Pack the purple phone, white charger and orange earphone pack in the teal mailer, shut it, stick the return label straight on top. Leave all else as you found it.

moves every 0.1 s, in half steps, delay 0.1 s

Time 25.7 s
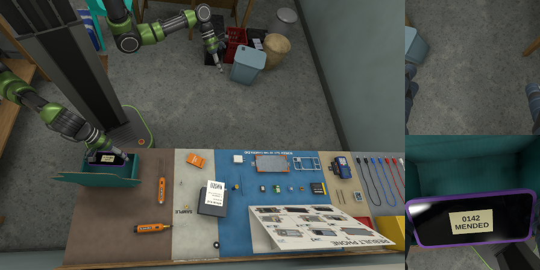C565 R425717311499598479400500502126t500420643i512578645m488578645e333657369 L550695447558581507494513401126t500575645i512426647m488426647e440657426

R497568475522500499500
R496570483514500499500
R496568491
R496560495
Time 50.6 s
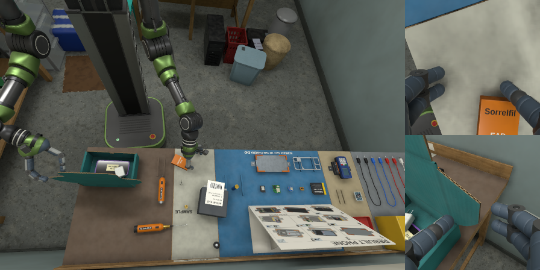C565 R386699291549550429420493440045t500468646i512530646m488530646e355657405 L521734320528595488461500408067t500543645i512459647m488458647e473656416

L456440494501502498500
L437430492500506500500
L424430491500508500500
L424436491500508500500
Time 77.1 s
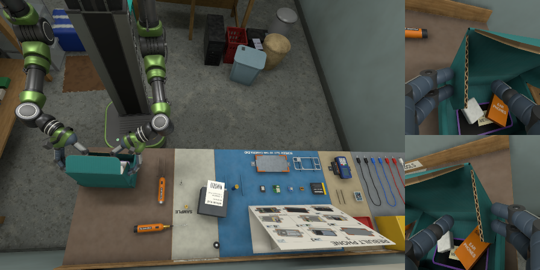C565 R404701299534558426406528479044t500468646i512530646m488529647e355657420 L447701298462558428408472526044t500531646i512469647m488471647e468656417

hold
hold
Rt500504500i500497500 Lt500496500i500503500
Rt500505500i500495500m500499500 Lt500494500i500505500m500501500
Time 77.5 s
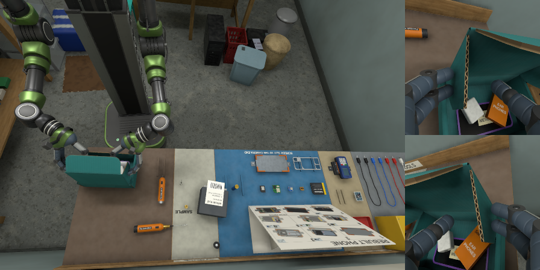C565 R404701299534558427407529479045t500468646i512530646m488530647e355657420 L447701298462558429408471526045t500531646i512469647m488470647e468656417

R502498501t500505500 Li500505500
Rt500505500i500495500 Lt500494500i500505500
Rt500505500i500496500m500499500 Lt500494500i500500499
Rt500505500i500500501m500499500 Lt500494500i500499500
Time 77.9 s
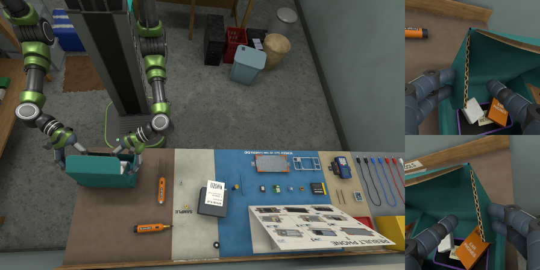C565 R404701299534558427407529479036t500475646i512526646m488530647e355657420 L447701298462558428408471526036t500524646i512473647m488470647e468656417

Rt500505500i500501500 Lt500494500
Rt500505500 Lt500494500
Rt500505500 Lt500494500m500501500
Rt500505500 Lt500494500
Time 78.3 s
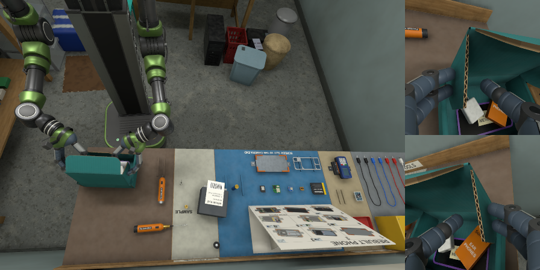C565 R404701299534558427407529479031t500481646i512527647m488531647e355657420 L447701298462558428408471526030t500517646i512471647m488470647e468656417

Rt500505500 Lt500494500
Rt500505500m500499500 Lt500494500m500501500
Rt500505500 Lt500494500
Rt500505500 Lt500494500
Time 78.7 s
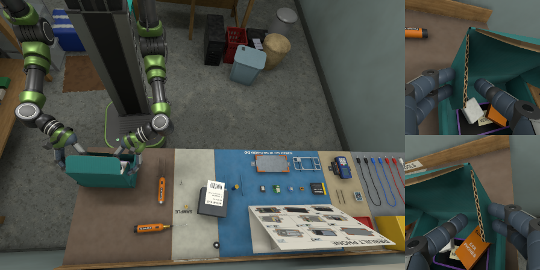C565 R404701299534558427407529479025t500486646i512527647m488531647e355657420 L447701298462558428408471526023t500510646i512471647m488470647e468656417

Rt500505500 Lt500497498i500504499m500504499
Rt500505500 Lt500494495i500508498m500508498
Rt500502499i500498499m500498499 Lt500490493i500512497m500512497
Rt500504497i500495499m500494499 Lt500490494i500511497m500512497
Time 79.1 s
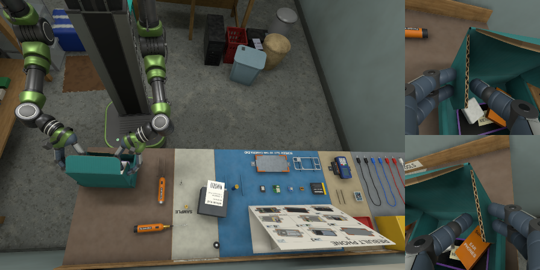C565 R404701299534558427407529479020t500492646i512527647m488531647e355657420 L447701298462558429408471526014t500504643i512474646m488472646e468656417

Rt500509495i500491498m500490498 Li500510498m500510498
Rt500512493i500488497m500487497 Lt500496499i500508498
Rt500509495 Lt500496499i500508498m500507499
Rt500506497i500491497m500491498 Lt500495499i500508498
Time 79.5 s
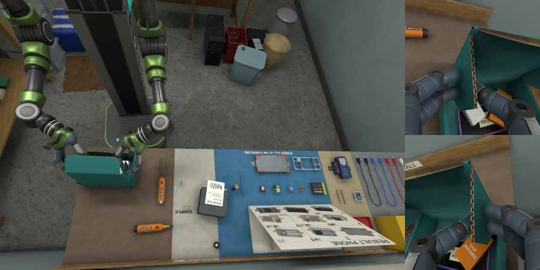C565 R404701299534559427407529479004t500501640i512521645m488523645e355657420 L447701298462558428408471526003t500498640i512478645m488478645e468656417

Rt500504499i500491498 Lt500495498i500508498m500507499
Ri500492498 Lt500494497i500509498m500508498
Rt500505498i500492498 Lt500494497
Ri500491498
Rm500493499
Rt500505498
Ri500490497m500492498 Lt500494497
R501498503t500506498 Lm500509498
R502502508491500499500t500506497 L498502508493500500500i500510498
R505508515481502500500m500491498 L496508514483498501500
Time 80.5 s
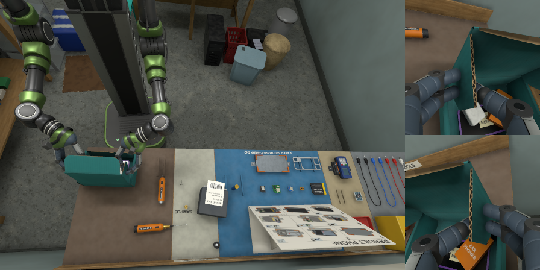C565 R404701299534559426406529480002t500502641i512520646m488522646e355657420 L447701298462558428408472526002t500497641i512479646m488478645e468656417

R506514520474504500500t500507497i500489497 L494514522473498502500t500493497
R508518526468504499500 L493518526468496502500i500510497
R507520528465504500500 L492520528466496502500t500493496
R505524526465502500500t500507496 L495524527464498501500
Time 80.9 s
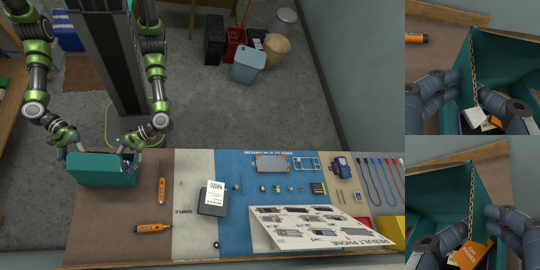C565 R404703301533550420406526478002t500503642i512521646m488522646e354657424 L447702300463550422407474528002t500497642i512479646m488478646e467657421

R504526524464502501500 L496526526464498501500
R504528524464500501500 L497528524464500501500
R503528523464498501500 L497528524464502501500
R499530521463496503500 L499530521462506500500
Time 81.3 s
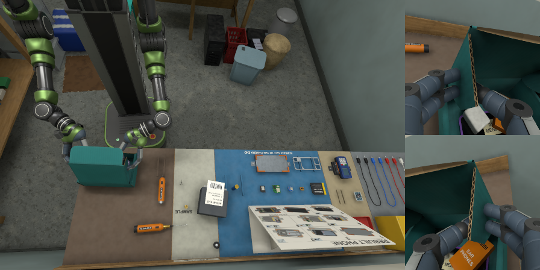C565 R405706305531534411406521475002t500503642i512521646m488522646e353656427 L446705304464534413407479531002t500497641i512478646m488478646e466657425

R498530518465492504500 L500530519464510497500
R495528516466490505500 L502530515467512496500
R495524511471488506500 L503526514473512495500
R495520509475490506500 L504522509477510495500
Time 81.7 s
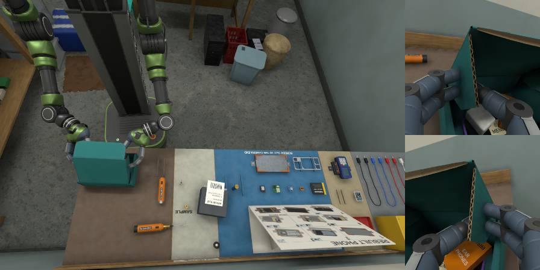C565 R405710308533517407406514469002t500503642i512521646m488522646e353657425 L447709307461517409408487537002t500498642i512479646m488479646e467657422

R499514506 L500514507485508498500
hold
hold
L497502501498502499500
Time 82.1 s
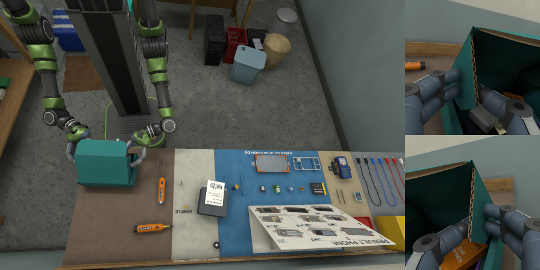C565 R404712309536508407407508464001t500503642i512521646m488522646e354657422 L447712308458508410409492542002t500498642i512479646m488478646e469656417

hold
R502500501500498500500
hold
hold
Rt500506496i500491498m500494498
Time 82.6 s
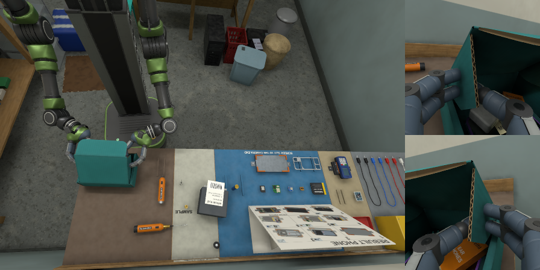C565 R404712309537508407407508464002t500503642i512521646m488522646e354657421 L447712308458508410410493542002t500498642i512479646m488479646e469656417

Rt500502498i500496499m500498499
Rt500499500i500501500m500501500 Lt500492496i500509498m500508498
Rt500498500i500502500m500502500
Rt500497500i500503500m500503500
Rt500496500i500504500m500504500
Rt500479502i500512500m500512500
Rt500469504i500522500m500522500
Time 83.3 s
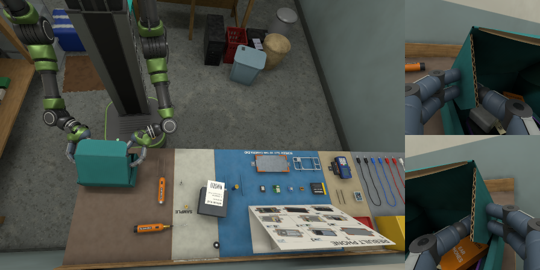C565 R404713309537508407407508463009t500499642i512525646m488526646e354657421 L447712308457508410410493542002t500497642i512479646m488478646e469656417

Rt500465504i500529500m500531499
Rt500465502i500528500m500528500
Rt500471500i500521500m500521500
Ri500509500m500508500
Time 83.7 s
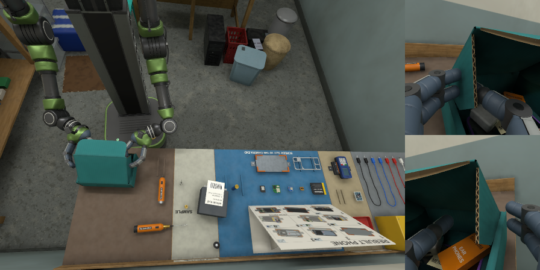C565 R404713309537508408407508463073t500463646i512552647m488554646e355657421 L447712308457508410410493542002t500497642i512479646m488478646e469656417

Ri500501500m500499500 Lt500492495
Ri500496500m500495500
Ri500494500m500494500
Rt500499500m500495500
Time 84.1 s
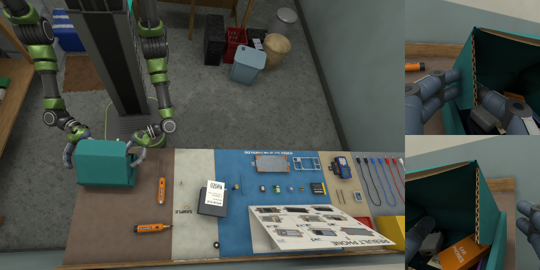C565 R404713309537508408407508463099t500444646i512560647m488560647e354657421 L447712308457508410410493542002t500497642i512479646m488478646e469656417

R498498503
R496498518
R490498539
R487498555
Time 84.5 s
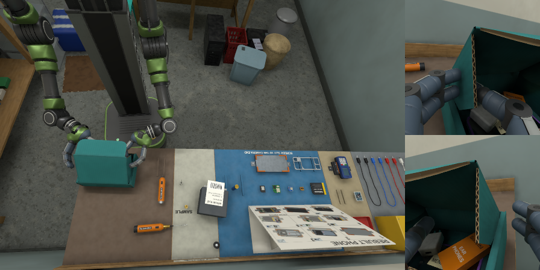C565 R404712309537508408407508463095t500444646i512556647m488556647e354657422 L447712308457508410410493542001t500497641i512479646m488478646e469656417

R483494562500498500500
R472490549502490501500
R460482527504480505500
R450472509508468510500
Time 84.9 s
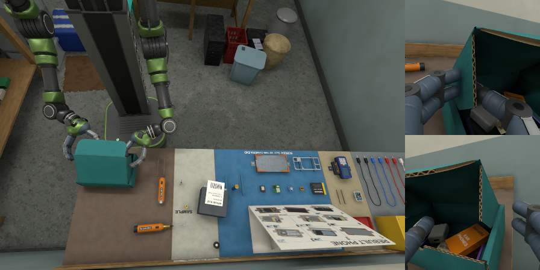C565 R402712317538508408408508463095t500444646i512556647m488556647e353656430 L447712308457508410410493542001t500497641i512479646m488478646e469656417

R446464504512462515500
R447456503516462519500
R452450506519462523500
R463442508521466527500
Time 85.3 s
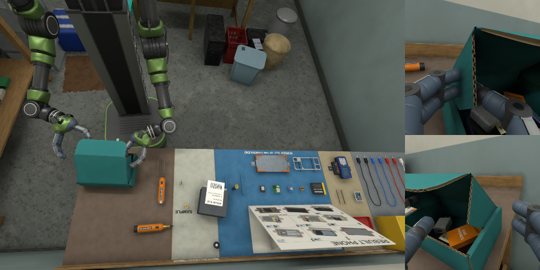C565 R395707319554516417416505446095t500444646i512556647m488556647e358656430 L447712308457508410410493542001t500497641i512479646m488478646e469656416

R473436509522470532500
R489430507522474537500 L499500502
R506426506523480540500
R529426499523488540500
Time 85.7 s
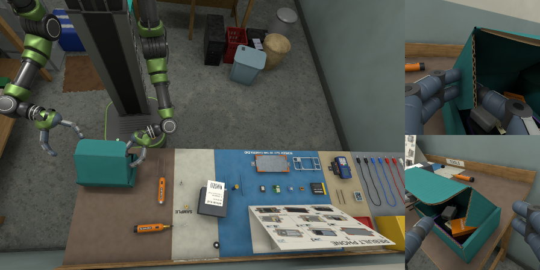C565 R390698320563534430426499433095t500444646i512556647m488556647e359656429 L447712308457508410410493542001t500497641i512479646m488478646e469656416

R552428492524496541500
R577434481523506540500
R598444471524512538500
R612460458522518532500
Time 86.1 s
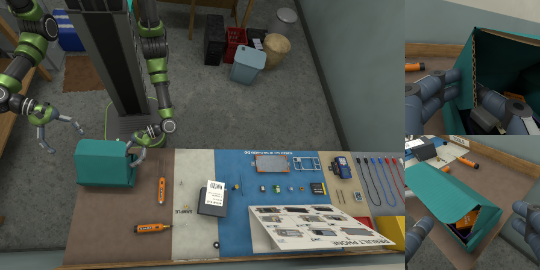C565 R397688319556556439430492429095t500444646i512556647m488556647e356656427 L447712308457508410410493542001t500497641i512479646m488478646e469656417

R616476452521522527500
R599500460518518520500
R572522474517510515500
R542542488515500509500 Lt500491495i500508498
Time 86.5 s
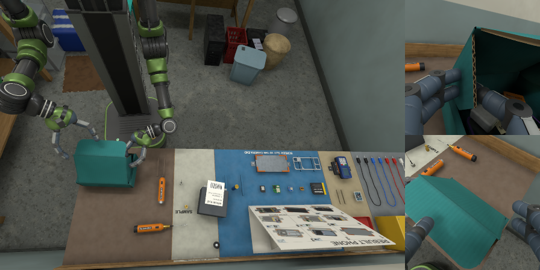C565 R413684312539571442425488435095t500444646i512556647m488556647e355657415 L447712308457508410410493542001t500497641i512479646m488478646e469656417

R523554497514492504500
R510554499512488503500
R504546500512486503500
R503530499509490501500
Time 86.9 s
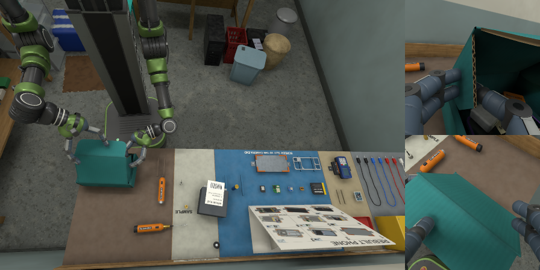C565 R419691311537577448427490433095t500444646i512556647m488556647e358657409 L447712308457508410410493542001t500497642i512479646m488478646e469656417

hold
R499508502
hold
Lt500490494i500509498m500510498
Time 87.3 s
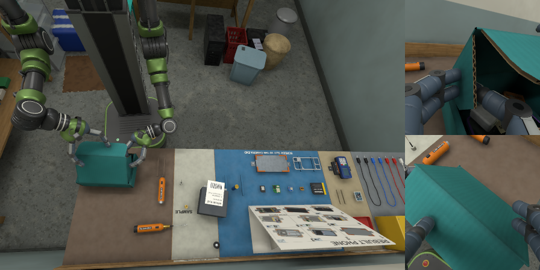C565 R419695311539579453429493429095t500444646i512556647m488556647e358657406 L447712308457508410410493542001t500497642i512479646m488478646e469656417

hold
Lt500492495i500507498m500508498
Lt500497498i500503499m500503499
Lt500501500i500499500m500499500
Lt500502500i500498500m500498500
Lt500503500i500497500m500497500
Lt500504500i500496500m500496500
Lt500521502i500488500m500488500
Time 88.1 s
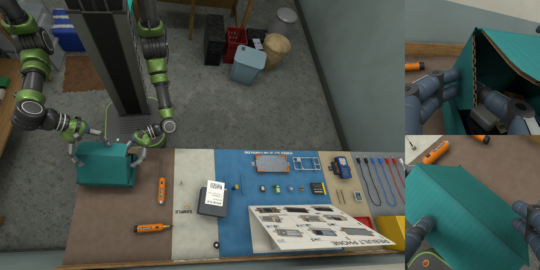C565 R419695311539579453430493429095t500443646i512556647m488556647e358657406 L447712308457508410410493542007t500500642i512477646m488475646e469656417

Lt500526503
Lt500523503i500493500m500493500
Li500501500m500500501
L500498504t500506501i500504500m500504500
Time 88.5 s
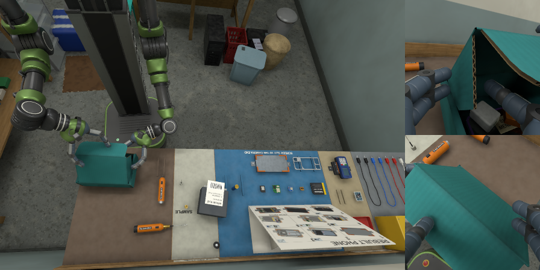C565 R419695310539579453429493429096t500443646i512556647m488556647e358657406 L447712308457508410410493543042t500525645i512467646m488465646e469656416

L504498521i500505500m500506500
L508498540
L514496558t500501500
L517494564503500499500m500502500
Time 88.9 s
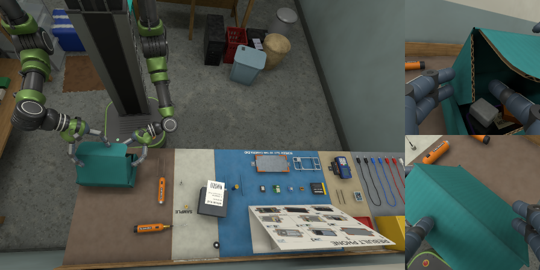C565 R419695310539579453430493429096t500443646i512556647m488556647e358657406 L448712311457508410410493543040t500528646i512471646m488471647e468657419

L537482558514500497500
L557466544524498491500
L579446516535498489500
Rt500501500 L587434488542498486500
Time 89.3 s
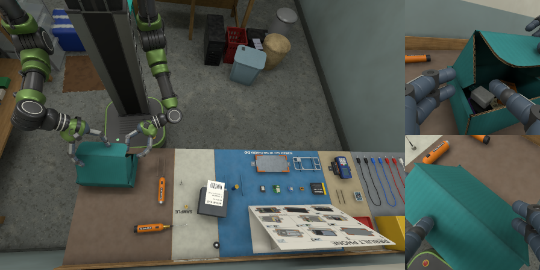C565 R419695311539579453430493429096t500443646i512556647m488556647e358657406 L454709319457516411410492542040t500529646i512472646m488472647e466657429

L579434452545496483500
L560440424548496483500
L530456401548494483500
L502472386548494483500
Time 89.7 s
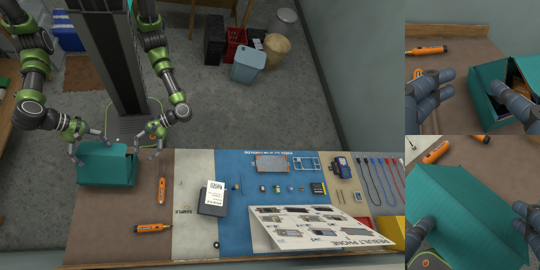C565 R419695311539579453430493429095t500443645i512556647m488556647e358657406 L466700312461541418408490539040t500529646i512472646m488472647e466657428

L472492382548494483500
L448508382547492484500
L427526390547492484500
L410538398547492484500
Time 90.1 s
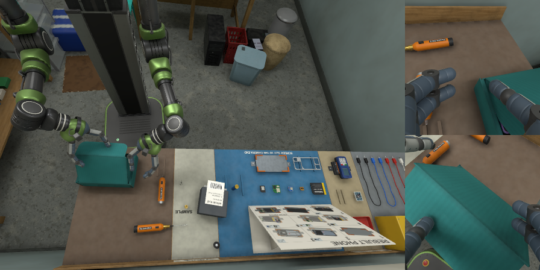C565 R419695311539580453430493429096t500443645i512556647m488556647e358657406 L462700294468564430406489533040t500529646i512472646m488472647e471655411

L398550414548492483500
L394560428548492483500
L398564445547492484500
R499502502500498500500t500502500 L407564460544494485500
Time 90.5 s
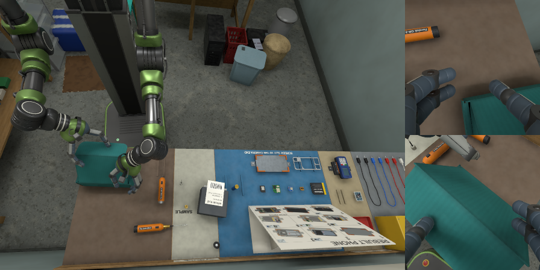C565 R419695311539580453430493429096t500443645i512556647m488556647e358657406 L447709280477583449404489526040t500529646i512472646m488472647e469649391

R499516497503494502500 L433564480536496487500
R500532493506490501500 L459564498525498490500
R500542484512488500500 L482556517515498495500
R500544477514488499500t500501500 L496544530
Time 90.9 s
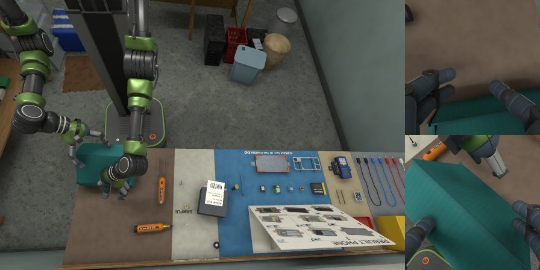C565 R419698310540581456432494427095t500444645i512556647m488556647e359657404 L437720277484592465403491522040t500529646i512472646m488472647e464639374

R501540475511490497500 L499526528
R501536479507492497500
R501530491498496496500 L499504509
R502524501487498499500
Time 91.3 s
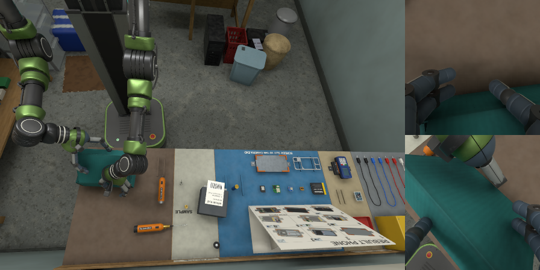C565 R420704307544582464436500423097t500442645i512556647m488556647e361656397 L436724280485593467403491521040t500529646i512472646m488472647e464639374

R501522510481500500500t500503501
R502520513476500501500t500504501
R501520514476500501500
R502518513474502500500 L501498503
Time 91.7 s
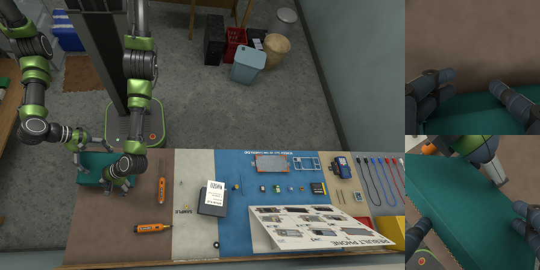C565 R420707307545579459437495423097t500442645i512556647m488556647e360656400 L436725280485593467403491521040t500529646i512472646m488472647e464639375

R500516512476502501500t500504501
R498516511477502503500t500504501
R499512509t500504501
R500506504490500501500
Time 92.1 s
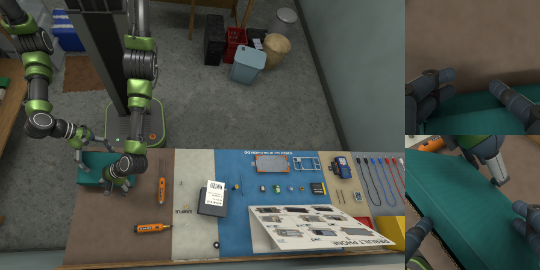C565 R420710309544573448437484424096t500443645i512556647m488556646e358657406 L436725280484593467403491521040t500529646i512472646m488472647e464639375

Rt500504501
hold
hold
hold
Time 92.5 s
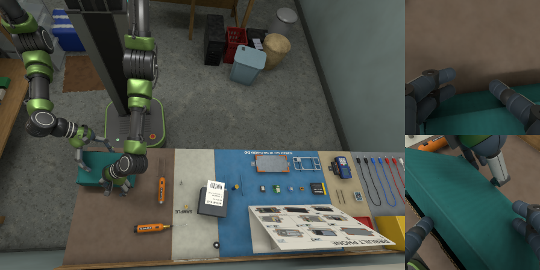C565 R420710309545572447437483424095t500444646i512556647m488556646e358657408 L436725280484593467403491521040t500529646i512472646m488472647e464639375

R500506504493502500500
R500512507486502501500m500498501
R499518509478502501500
R499520509477500500500
R495518511481494500500m500498500
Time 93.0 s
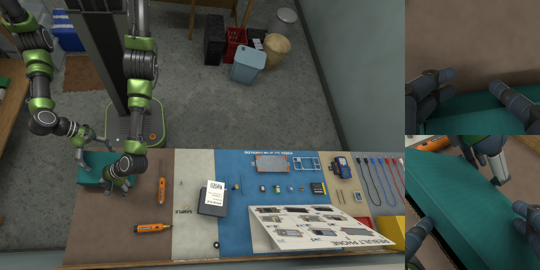C565 R420711310544569443437479425095t500444646i512556647m488556647e357657410 L436725280484593467403491521040t500529646i512472646m488472647e464639375

R494514513488488500500
R493510512497482501500
R491508511504480500500m500497500
R489504510511480502500m500496500
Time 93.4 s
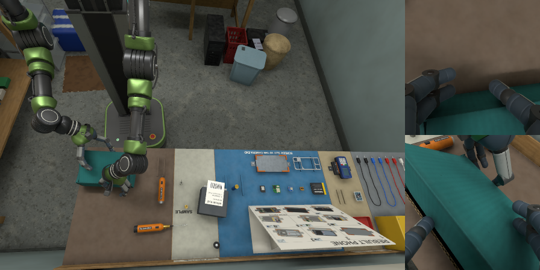C565 R419714311548564440441473424096t500444646i512556647m488557646e356657412 L436725280484593467403491521040t500529646i512472646m488472647e464639375

R489504510513482501500t500502500
R491504511518484502500m500495501
R493506512520488503500t500498500m500495501
R495504511524490503500m500494501
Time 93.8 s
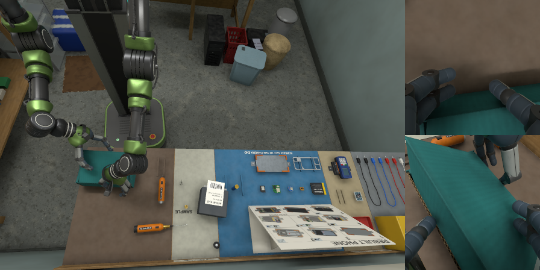C565 R418714312553567448450476417093t500446646i512556647m488557646e357657409 L436725280484593467403491521040t500529646i512472646m488472647e464639375

R496506510526494504500t500498500
R498506508526496504500m500493501
R499506506526500504500t500499499
R499506506526502504500
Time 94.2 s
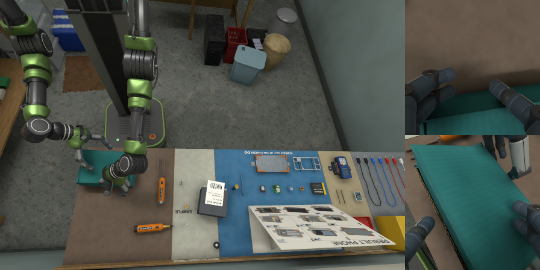C565 R418714313553574459454485413095t500444646i512556647m488558646e358657404 L436725280484593467403491521040t500529646i512472646m488472647e464639375

R500506504526502504500m500492502
R501506506526502504500
R501506506526504504500m500492501
R502506504526504504500m500491501
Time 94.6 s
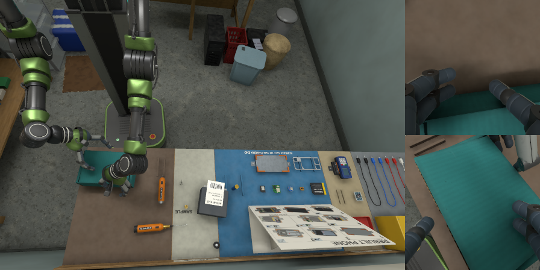C565 R418715314551580468454494411096t500444645i512556647m488557647e360656399 L436725280484593467403491521040t500529646i512472646m488472647e464640375

R502508504524502503500
hold
hold
hold
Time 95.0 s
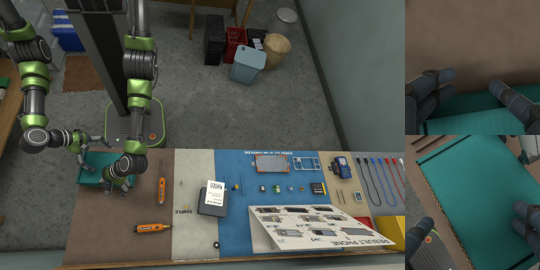C565 R418716314549584477453503412095t500444645i512556647m488555647e361655394 L436725280484593467403491521040t500529646i512472646m488472647e464640375

hold
R493488507500510496500 L500478496
R486470508495520492500 L502458492496500500500
R480452506488530488500 L508438491488500500500
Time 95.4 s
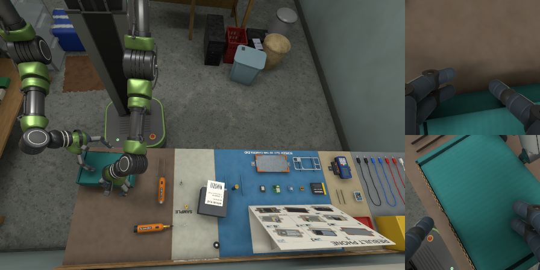C565 R417716314549584477452504412094t500444645i512556647m488553647e361655394 L436724280484593467403491521040t500529646i512472646m488472647e464640375

R477438507484534488500m500504499 L514428499477498500500
R479442508486530489500m500506499 L521430508469498500500
R481452507489526491500m500506499 L524438515465496500500
R488468504 L522450514469496500500
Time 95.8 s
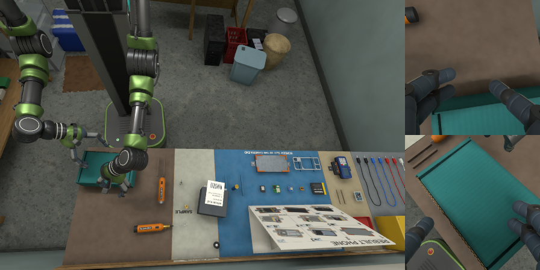C565 R414708314549579464439502421093t500444645i512556647m488552647e358657405 L438714279485590458403493521040t500529646i512472646m488472647e465645383

R494484501495510497500 L519464511474498500500
L510478506
hold
L501494503
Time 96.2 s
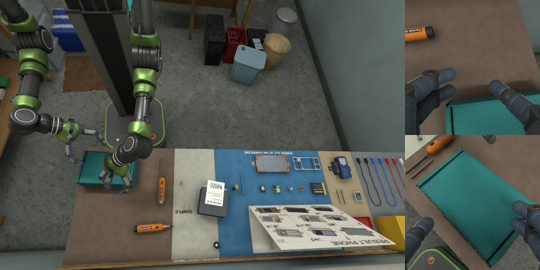C565 R413704314548577458433501426095t500444645i512556647m488555647e357657409 L441708280485582445402496521040t500529646i512472646m488472647e465650393

L501496503
hold
R501498503
R497498501 L505498503498500499500t500495500i500504500m500504500
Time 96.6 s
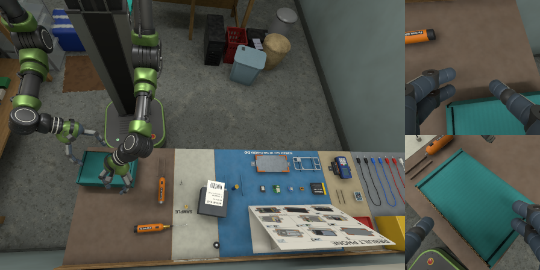C565 R413704314548577457433501426095t500444645i512556647m488555647e357657410 L441707280485582444402497521040t500529646i512472646m488472647e466650394

R476502497500498500500 L522498506497506493500i500505500m500505500
R450508490497496501500 L545496511494512487500t500495500m500505500
R414514483496494500500 L571494515491520480500t500498500i500501500m500501500
R391518478493492500500 L590494518488526474500t500493498i500504499m500505499
